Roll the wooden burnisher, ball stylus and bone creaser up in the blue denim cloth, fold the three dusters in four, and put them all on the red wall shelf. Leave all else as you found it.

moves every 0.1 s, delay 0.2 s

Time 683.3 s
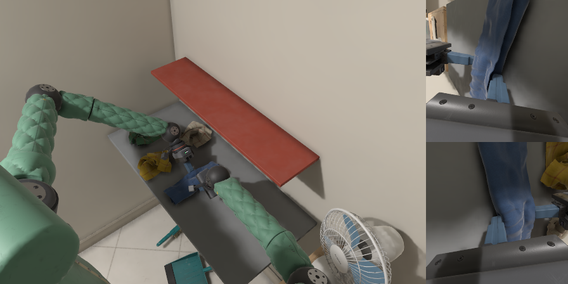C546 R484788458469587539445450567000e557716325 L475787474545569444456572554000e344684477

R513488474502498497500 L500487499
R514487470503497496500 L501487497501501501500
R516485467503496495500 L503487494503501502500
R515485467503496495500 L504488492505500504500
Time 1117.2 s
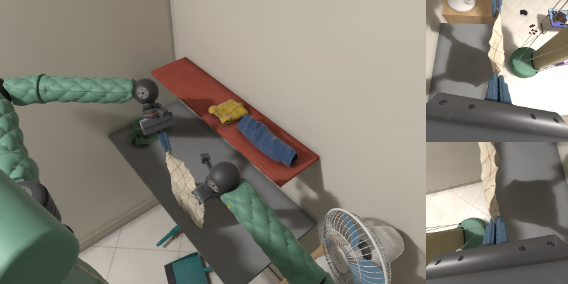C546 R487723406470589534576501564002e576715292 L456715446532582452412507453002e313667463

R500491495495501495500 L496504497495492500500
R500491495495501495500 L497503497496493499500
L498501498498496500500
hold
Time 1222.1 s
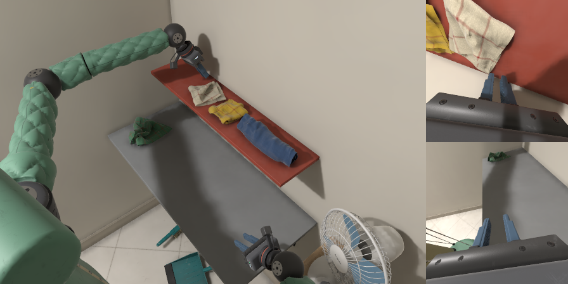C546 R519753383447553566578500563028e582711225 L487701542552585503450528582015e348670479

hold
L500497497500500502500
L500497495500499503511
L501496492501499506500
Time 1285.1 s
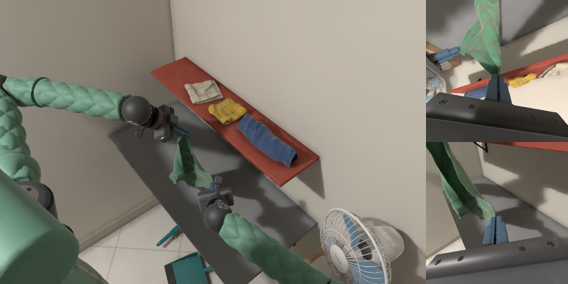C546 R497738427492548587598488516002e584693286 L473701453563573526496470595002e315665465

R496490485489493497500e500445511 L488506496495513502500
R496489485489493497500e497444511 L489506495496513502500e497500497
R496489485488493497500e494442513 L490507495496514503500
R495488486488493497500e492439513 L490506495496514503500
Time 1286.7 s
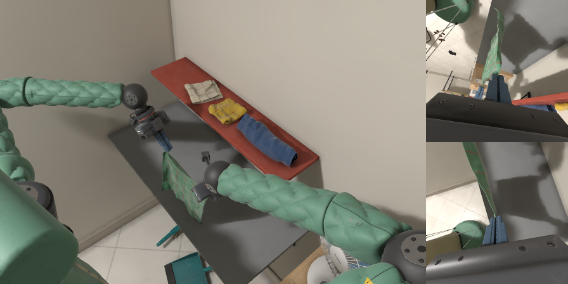C546 R490722408480590538583495556002e573617298 L457715447548580463565497576002e305664458

R494492493493496498500e514539504 L494505495498508502500
R497494493494497499500e522562501 L496504495498507501500
R501496495e516545499
Re505519502
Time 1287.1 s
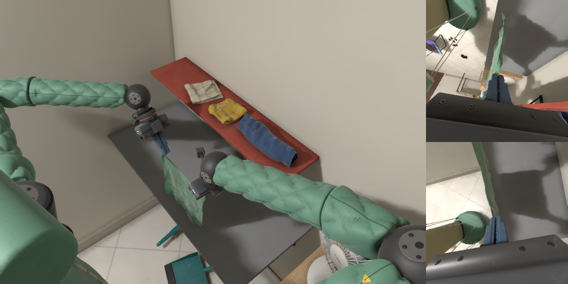C546 R487719405480594527579499562002e574620299 L454718446541579454574501567002e307665459

L498498499
L497498499
hold
hold
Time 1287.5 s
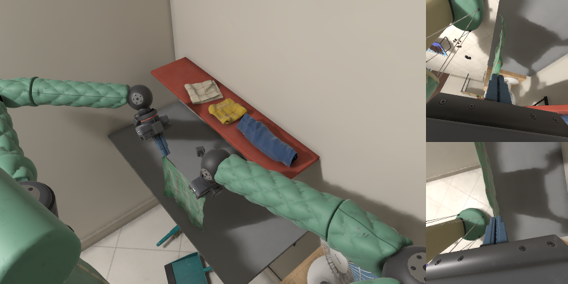C546 R488719404480595524578500563002e578630298 L455718445539579452576502565002e308665460

L501499499
hold
L500499498
L499499498
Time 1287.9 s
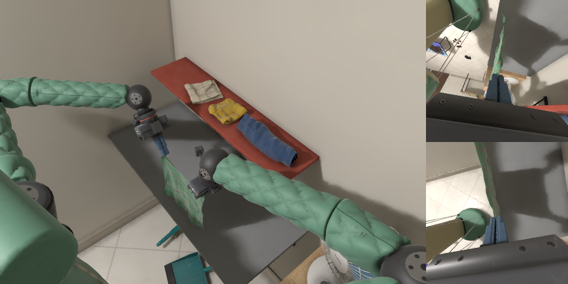C546 R487718404480595524578500563002e578630298 L454718445539579452576502565002e308665460

hold
hold
hold
hold
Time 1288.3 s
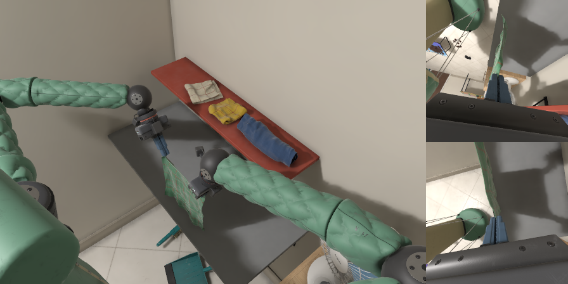C546 R488718404480595525578500563002e578630298 L454719445539579452576502565002e307665460

hold
hold
hold
R497499496499500500500 L497499497500500501500
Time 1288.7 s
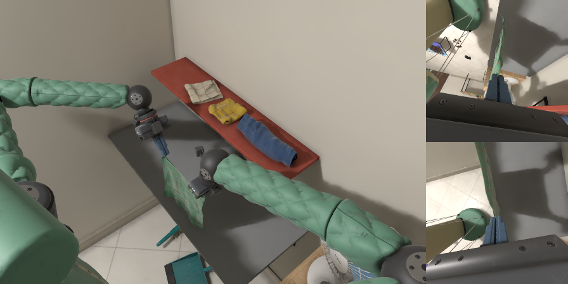C546 R488718404480595525578500563002e578630298 L454719445539579452576502565002e308665460

R494500494498501502500 L494500495499500502500
R489502490496504504500 L488501490498500505500
R484504485494507507500 L483503486497501507500
R479506481492508508500e501513507 L479505482496501508500
R477507480491508509500e501513507 L476507480495501509500
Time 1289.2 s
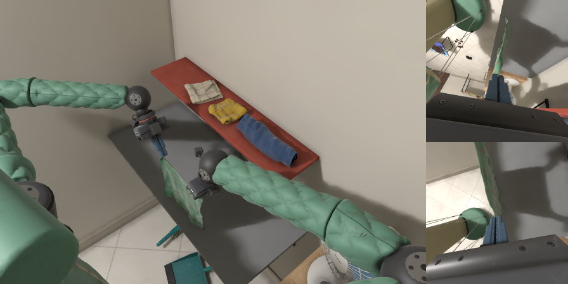C546 R485719402478595522579504561002e578631299 L452719444536579451576506565002e307665459

R476508480491508509500e501516508 L476508481495500509500
R477511481491508509500e502519507 L477510482495500509500
R479514482491508509500e503524507 L479513483494500509500
R482517484492507508500e503524506 L482517485494501508500
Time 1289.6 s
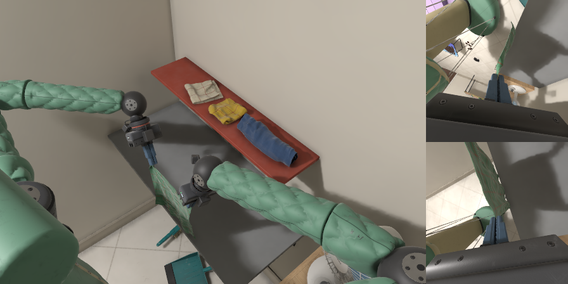C546 R476722395469594514585521549002e578635300 L443723436527579445575519564002e303664456

R487520488494505506500e502523507 L487520489496500506500
R492524492496503504500e501523508 L492524492498500503500
R496525496498501502500e500521509 L496525496
R498528497e500521508 L498528498500500501500
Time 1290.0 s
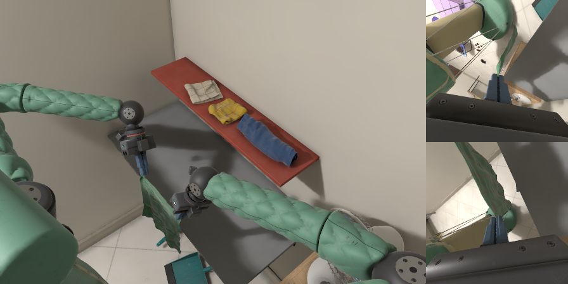C546 R469730389460591507586535537002e579643302 L435730431518577439572532562002e302663455

R500528498e499520508 L499528499
R501528498e500520506 L499528499
R501527499e499519508 L500527500
R502528500e498518509 L502527500501500499500
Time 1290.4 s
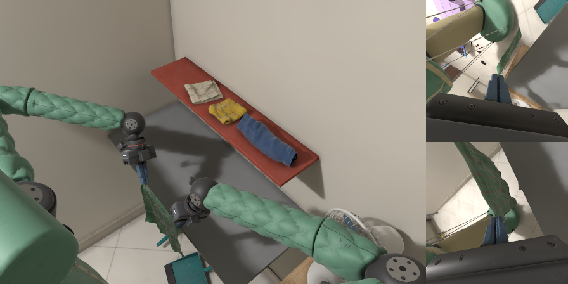C546 R468742388458591505585537536002e579651305 L434742430517577438571533561002e304664457

R505526503501500499500e498516508 L505525503502500498500
R508526505502500498500e499517505 L508525506502500498500
R512523508503500497500 L512523509503500498500
R514522509503501496500 L514523510503500497500
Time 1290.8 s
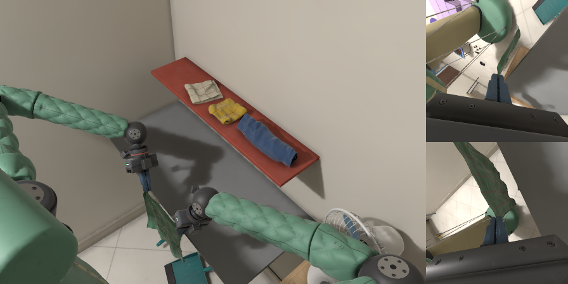C546 R469754389458591506586537536002e579657307 L435754431518577439572532562002e308666460

R515521510503501496500 L514521511503500496500
R515521511503500496500 L515521510503500496500
R517518512502500497500e497509507 L516517512503500497500
R519515513502500497500 L519514514503500497500
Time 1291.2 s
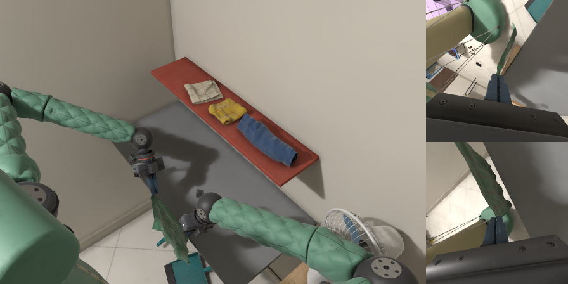C546 R475764393463592510587531537002e579662308 L441764435521578441573527563002e314671464

R521511515502500497500 L521510515503500497500
R521509516502500497500 L522509516503500498500
R522506516502500497500 L522506517502500498500
R522506516503500497500e499505504 L522506516502500497500
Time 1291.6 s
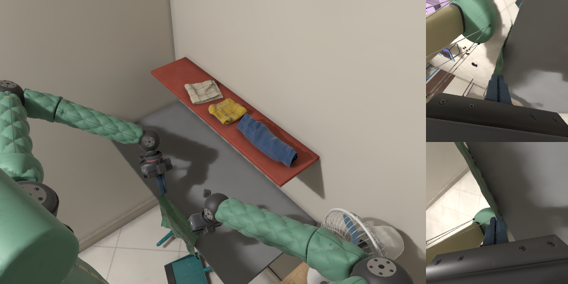C546 R483771400466593512588527538002e578665309 L449771441525579444575521563002e321674468

R523505517503500497500e498503505 L522505516503500497500
R523504517503500496500 L523504517504500496500
R523502517504500495500 L523502518505499495500
R524501518505501493500 L524501518505499494500
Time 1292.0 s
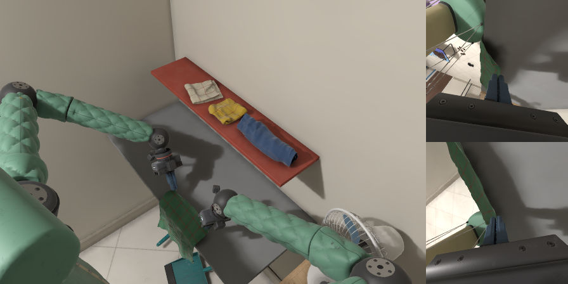C546 R492775407470594515589522539002e578666310 L458775449527580447575517564002e328678471

R524500518506501493500e496498508 L524500518505500494500
R525500518506500493500e496497508 L524500518506500493500e520506507
R523499517505500494500 L522500516505500494500
R520498515505500494500 L520498514505500494500
